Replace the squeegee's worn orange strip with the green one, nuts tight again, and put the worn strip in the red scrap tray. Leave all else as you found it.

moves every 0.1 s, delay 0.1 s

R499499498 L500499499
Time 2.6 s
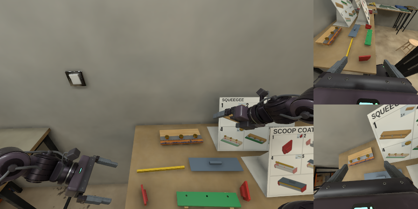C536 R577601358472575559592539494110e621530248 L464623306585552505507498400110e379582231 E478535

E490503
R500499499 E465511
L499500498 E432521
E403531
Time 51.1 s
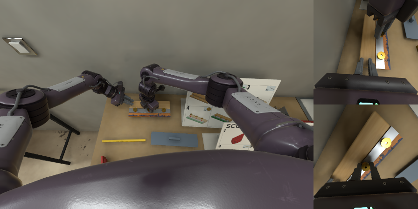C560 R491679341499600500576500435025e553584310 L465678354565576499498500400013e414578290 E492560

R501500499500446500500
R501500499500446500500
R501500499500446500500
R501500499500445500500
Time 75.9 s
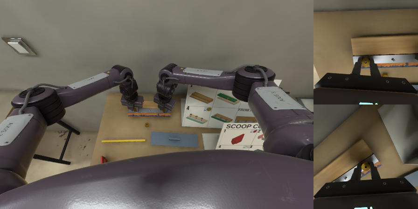C560 R512678340500600500594500466025e572577311 L469678341500600500600500507023e422582291 E492560

R500499498500446500500 L500498499501446500500e503508496
R500499498500446500500 L501498499500446500500
R500499499500445500500 L501498499500445500500
R500499499500445500500 L501498498500445500500
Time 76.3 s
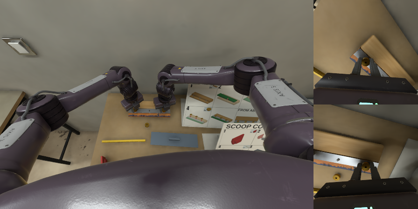C560 R512679340500600500588500547025e569571313 L469679341500600500562500579023e422587288 E492560

R500499499500446500500e490485506 L500498499500446500500
R500499499500446500500 L500498499500446500500
R500499499500445500500 L500498499500446500500
R500499499500446500500 L500498499500446500500
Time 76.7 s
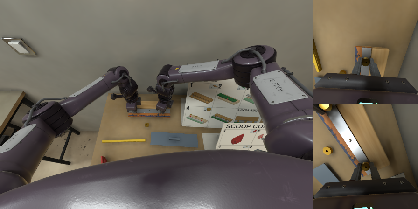C560 R512678340500600500524500597025e566564316 L469678341500600500483500599023e424592285 E492560

R500499499500446500500 L500498498500445500500
R500499499500448500500 L500499498500448500500
R500499499500460500500 L501499498500460500500
R500499499500474500510 L500498499500474500511
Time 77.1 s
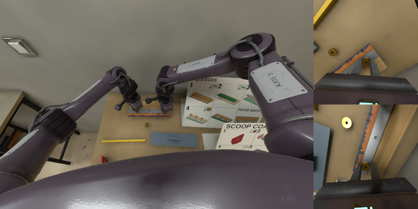C560 R512678340500600500448500585025e562558317 L469679341500600500418500557023e425596283 E492560

R500499500500488500500 L500498499500488500500
R500499499500497500500 L501498499500497500500
hold
R501499499500500500500
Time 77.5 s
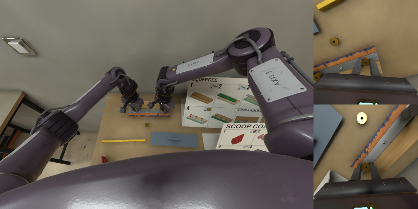C560 R511678340500600500434500575035e561557318 L470678341500600500410500543034e426597282 E492560

hold
R500499499500503500500 L499499498500503500500
R500499499500520500500 L499499498500520500500
R500500499500539500500 L499499499500539500500
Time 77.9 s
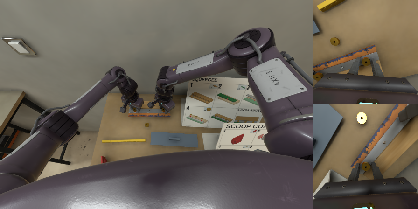C560 R511678340500600500439500579035e562558317 L469678341500600500412501548034e425596283 E492560

R501500498500550500500e507514497 L500499499501549500500
R501499499500553500500 L501499499501553500500
R501499499500554500500 L500499499500554500500
R500500498500554500500 L500500498500554500500
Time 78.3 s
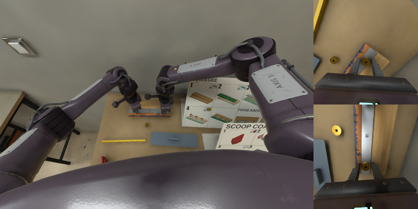C560 R512678340500600500510500599035e566565316 L470678341500600500470500595034e423592285 E492560

R500500499500555500500 L500499499500554500500
R500499499500555500500 L499499499500555500500
R500499499500554500500 L500499499500555500500
R500500499501554500500 L500499498500554500500
